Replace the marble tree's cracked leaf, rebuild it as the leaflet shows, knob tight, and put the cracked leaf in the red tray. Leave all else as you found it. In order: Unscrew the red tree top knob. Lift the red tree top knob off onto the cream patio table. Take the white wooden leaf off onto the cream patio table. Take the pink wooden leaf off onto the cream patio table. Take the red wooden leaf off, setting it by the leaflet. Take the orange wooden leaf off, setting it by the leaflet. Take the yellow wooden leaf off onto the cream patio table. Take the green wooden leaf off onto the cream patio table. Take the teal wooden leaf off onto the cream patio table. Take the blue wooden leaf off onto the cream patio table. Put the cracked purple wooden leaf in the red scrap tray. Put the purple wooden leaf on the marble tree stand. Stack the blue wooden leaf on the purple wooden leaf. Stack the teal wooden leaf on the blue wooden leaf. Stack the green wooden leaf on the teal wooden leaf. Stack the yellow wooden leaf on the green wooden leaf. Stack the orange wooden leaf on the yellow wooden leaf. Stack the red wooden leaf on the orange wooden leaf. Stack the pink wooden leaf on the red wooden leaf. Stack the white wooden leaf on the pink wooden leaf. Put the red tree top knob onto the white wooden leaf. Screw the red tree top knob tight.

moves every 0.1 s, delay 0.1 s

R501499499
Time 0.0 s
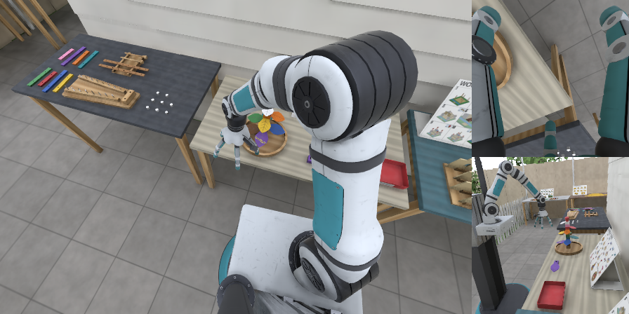C561 R499675358500600500403500522158t500410647i585472647m553573647r447573647l415472647e531539294

R504495503t500504500i496501500m498497500r502497500l504501500
R508489510500502500500t500507500i493502500m496494500r504494500l507502500
R513482517500506500500t500510500i491503500m494492500r506492500l509503500
R517476522500510500500t500510500i490503500m494492500r506492500l510503500
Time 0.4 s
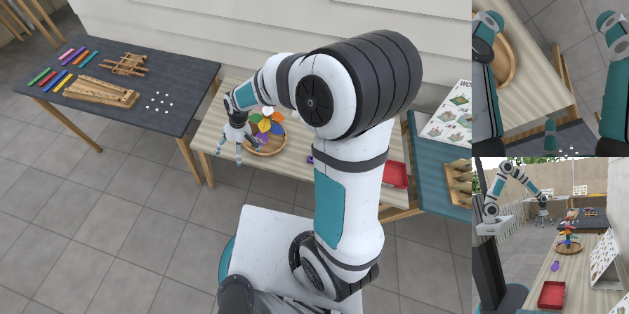C561 R501673361500600500403500525153t500416647i580474647m550568647r450568647l420474647e532539294

R519472524500514500500t500509500i490503500m494492500r506492500l510503500
R519470525500518500500t500506500i490504500m494491500r506491500l510504500
R519470526500519500500t500505500i490504500m494491500r506491500l510504500
R519470526501519500500t500505500i490504500m494491500r506491500l510504500
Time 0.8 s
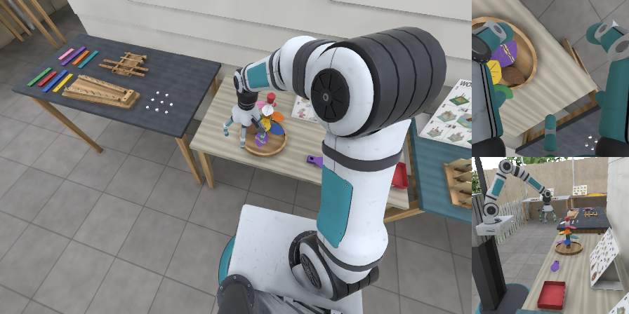C561 R509661372500600499411500546129t500426647i568478647m542558647r458558647l432478647e537538294

R519471526501519500500t500507500i490503500m493491500r507491500l510503500
R520471526500519500500t500507500i489503500m493491500r507491500l511503500
R520472527500519499500t500508500i489503500m493491500r507491500l511503500
R520473527500519499500t500508500i490503500m494492500r506492500l510503500
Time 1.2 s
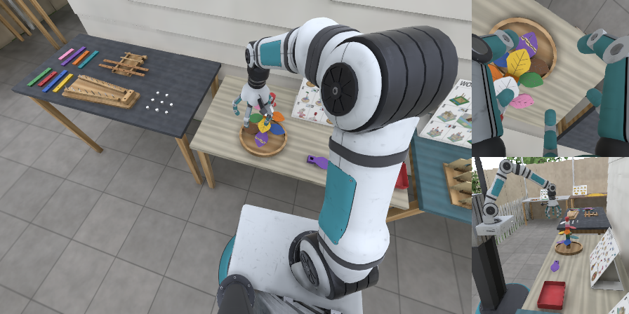C561 R517648384500600500428500569106t500434647i556482647m534547647r466547647l444482647e540538296

R521474527500519500500t500509500i496501500m497496500r503496500l504501500
R522475528501519500500t500509500i497501500m498497500r502497500l503501500
R522478529501518500500t500509500
R523480531500518500500t500504499i491503498m495493498r505493498l509503498
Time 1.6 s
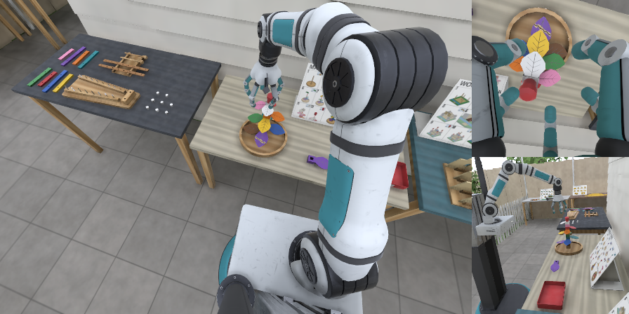C561 R526638397500600500451500587089t500445647i549484647m530542647r470542647l451484647e543541301

R523488531500517500500t500514497i477508494m486481494r514481494l523508494
R522497530500514500500t500503500i498501500m499498500r501498500l502501500
R518505523501509500500t500499500i507498501m504506501r496506501l493498501
R512511515501504500500
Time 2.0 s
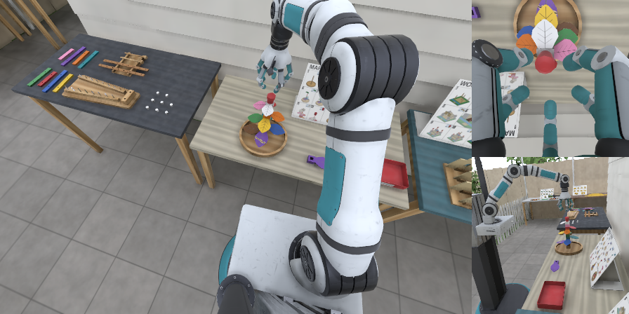C561 R535634410500600499472501596067t500454646i538488645m523532645r477532645l462488645e545548310

R507509507
hold
hold
hold
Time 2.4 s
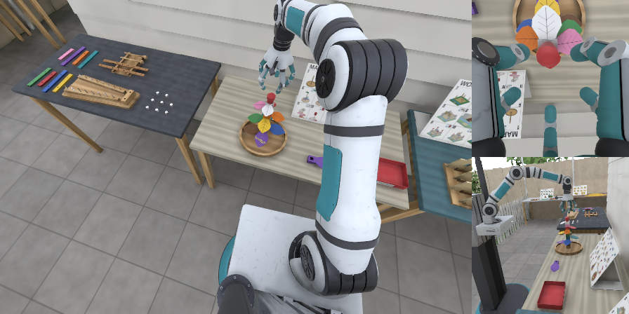C561 R537637413500600500474500596084t500450646i547485646m529540646r471540646l453485646e546551314

hold
R501499499500501500500
R501498498
R501498497500500500500
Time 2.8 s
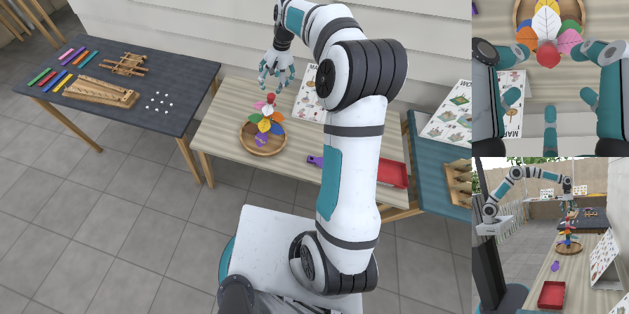C561 R537637413500600500474500597084t500449646i547485646m529541646r471541646l453485646e546551314

hold
hold
R501500499
R501503498500503500500t500503500i497501500m498497500r502497500l503501500
R501506497500507500500t500507500i493502500m496494500r504494500l507502500
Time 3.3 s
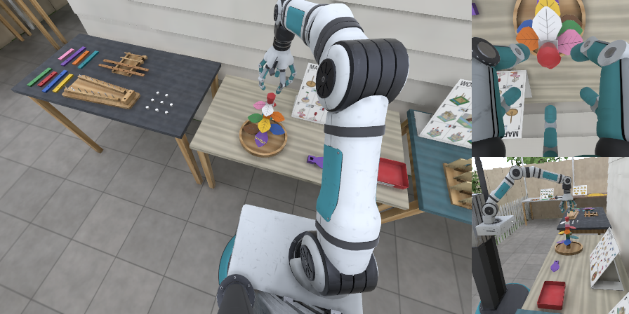C561 R537637413500600500474500597084t500449646i547485646m529541646r471541646l453485646e546551314

R501509497500511500500t500510500i490503500m494492500r506492500l510503500
R501511497500514500500t500511500i490503500m494491500r506491500l510503500
R501513496500515500500t500507499i490503498m494491498r506491498l510503498
R501514496501516500500t500499500i500500501m500500501r500500501l500500501
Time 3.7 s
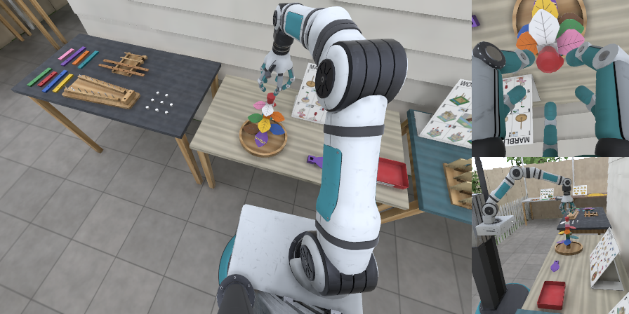C561 R537641412500600500489500599066t500459646i539487646m524533646r476533646l461487646e546552314

R500513496501516500500t500500501i500500501m500500501r500500501l500500501
R500512497500515500500t500506499i492503498m495494498r505494498l508503498
R501512497500515500500t500520493i475508489m484478489r516478489l526508489
R501512498500515500500t500501500i500500501m500500501r500500501l500500501
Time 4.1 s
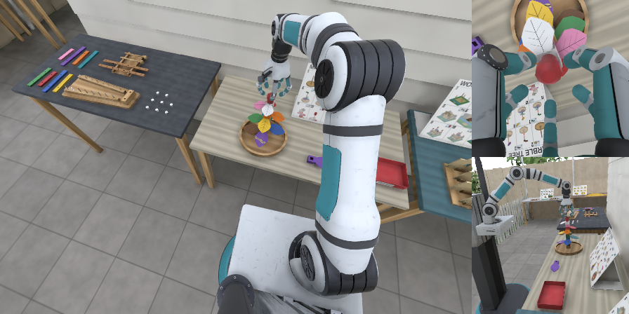C561 R537648411500600500513500599059t500462646i535489646m522530646r478530646l465489646e546552315

R501510498500514500500i508497503m505506503r495506503l492497503
R501509498500512500500
R501508498500510500500
R501505499501507501500
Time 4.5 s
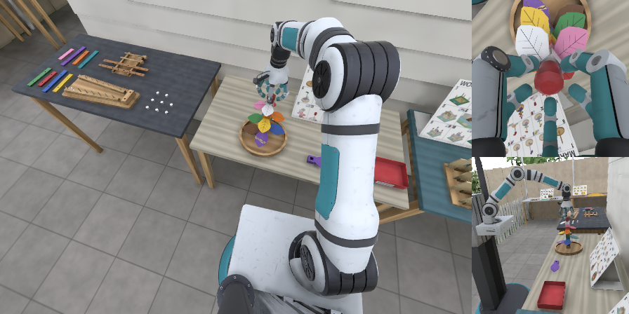C561 R537653411500600499533500594054t500464646i533489646m520528646r480528646l467489646e546553316

R501501499501504501500l499500500
hold
hold
hold
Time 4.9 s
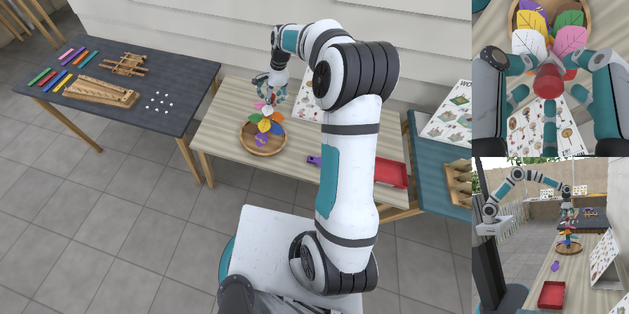C561 R537654411500600500540500592057t500463646i535488647m522529647r478529647l465488647e546554316

R500499498t500503500i497501500m498497500r502497500l503501500
Rt500506500i494502500m496495500r504495500l507502500
R500498497500499500500t500509500i491503500m494492500r506492500l510503500
R501498497t500511500i489504500m493491500r507491500l511504500
Rt500506500i494502500m496496500r504496500l505502500
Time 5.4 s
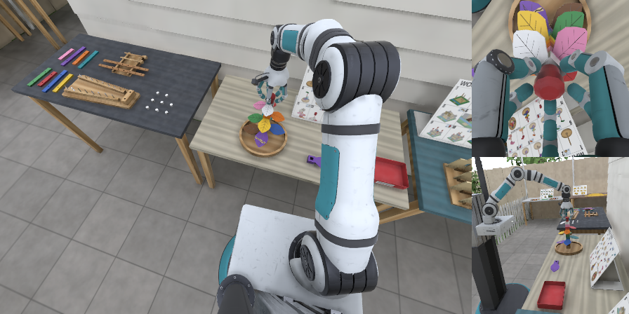C561 R537654411500600500539500592043t500470646i529490647m518524647r482524647l472491647e546553316

Rt500504498i494502497m496495497r504495497l506502497
Rt500508496i489504494m493490494r507490494l512504494
R501499499500499500500t500512494i483506491m489485491r511485491l518506491
Ri484505492m490486492r510486492l516505492
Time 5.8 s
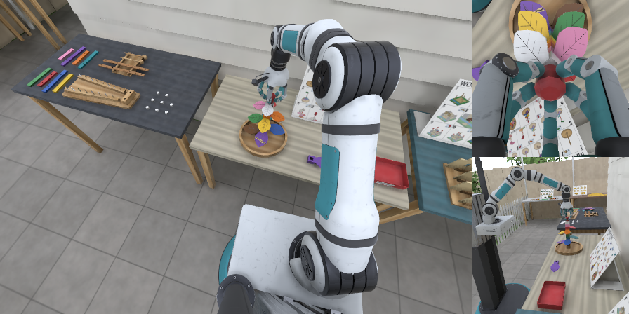C561 R537654410500600500539500592033t500475646i524492645m514520646r486520646l477492646e546553316

R501498499500496500500
R501498499500480500500
R501498498500462500500i485505493
R501498498501452500500l515506492
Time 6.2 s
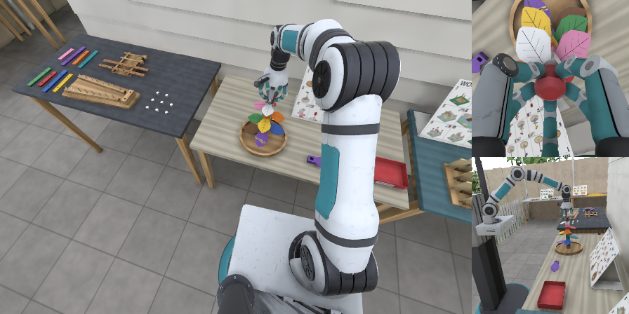C561 R537654410500600500519500598032t500475645i523492645m514519645r486519645l477492646e546553316

R501498498500450500500
R501498499500449500500
R501498499500449500500
R501498499500449500500
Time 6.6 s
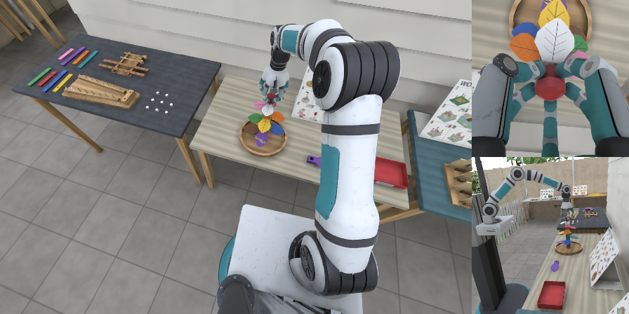C561 R537654410500600500446500584032t500475645i523492646m514519646r486519646l477493646e546553316

R501498499500449500500
R501498499500450500500
R501498499500450500500
R501498499501449500500
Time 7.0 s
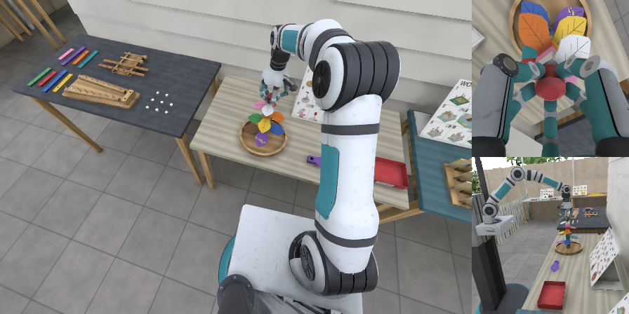C561 R537654410500600499403500525032t500476645i523492646m514519646r486519646l477493646e546553316

R501498499501449500500
R501498499500449500500
R501498499500449500500
R501498499500450500500
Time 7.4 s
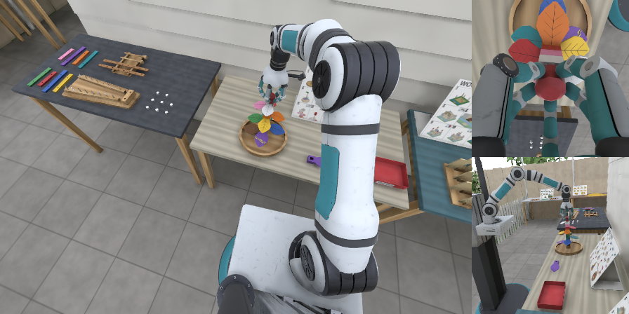C561 R537654410500600500413500451032t500476645i523493646m514519646r486519646l477493645e546553316

R501498499500450500500
R501498499500449500500
R501498499501452500500
R501498499501470500500
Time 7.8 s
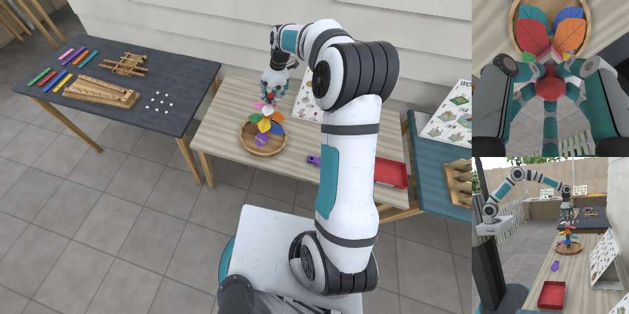C561 R537654410500600500470500405032t500476645i523493645m514520646r486519646l477493645e546553316

Ri485504493m491486492r509486492l516504492
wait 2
Rt500506498i492502497m495493497r505493497l508502497
Rt500501500i500501500m499500500r501500500l500501500
Rt500499500i501500500m500501500r500501500l499500500
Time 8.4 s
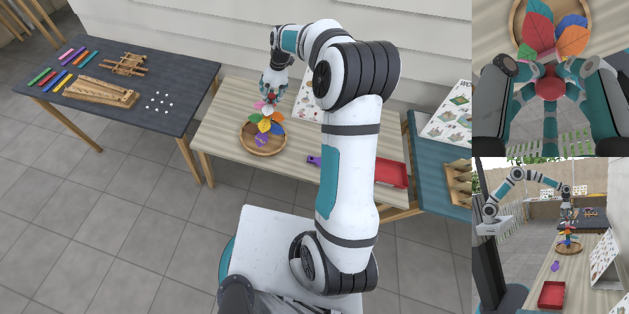C561 R537654410500600500487500401033t500475646i524492646m514520646r486520646l477492646e546553316

hold
R501499499500501500500t500499499i501499499m500500499r500500499l500499499
R501499498500505500500t500499499m501500499r499500499l499499499
R501499498500522501500t500497500i502499500m502501500r498501500l498499500
R501498499500541501500m502502500r498501500l497499500
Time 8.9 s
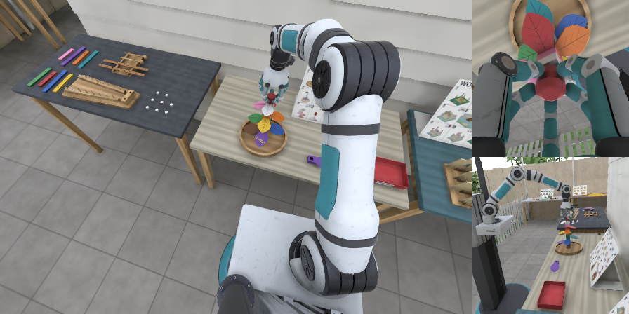C561 R537654410500600500484500401037t500474645i525492645m515522646r485522646l475492646e546553316

R501499499500550500500t500499500m501501500r499501500l498499500
R500499498500552500500t500499500i502500500m501502500r499502500
R500499498500553500500t500499500i502499500l499500500
R500499499500553500500t500498501i502499501l498500501
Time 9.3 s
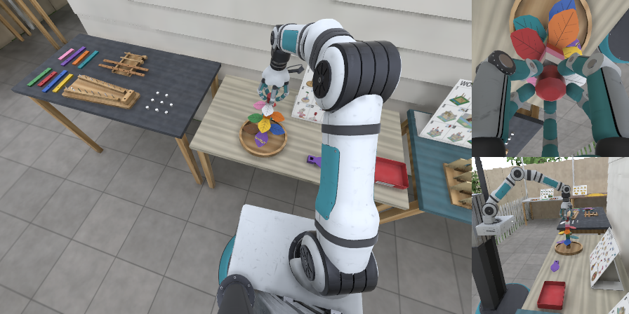C561 R537654410500600500425500434041t500472645i527491646m517523646r483523646l473491646e546553316

R501499499500553500500t500498501m501501501r499501501
R501499499500553500500
R501498498500553500500
R501499498500553500500
